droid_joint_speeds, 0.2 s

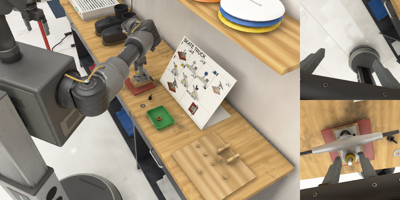R joints 93 7 -117 61 -67 15 1, 630 -144 102, 0 0 -100, -58 -82 0, 40. L joints 122 46 -116 102 -84 21 141, 509 376 305, 0 0 -100, 0 -100 0, 110. Torso joints 754. Base. Camera -386 -660 1024, 64 28 -71, 40 -92 -1

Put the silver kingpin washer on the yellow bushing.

[0.08, 0.04, 0.04, 0.10, -0.06, 0.01, 0.03, 0.64, 0.00, 0.01, 0.00, 0.01, 0.00, 0.00, 0.00, 0.00, 0.000, 0.000, 0.000, 0.00]
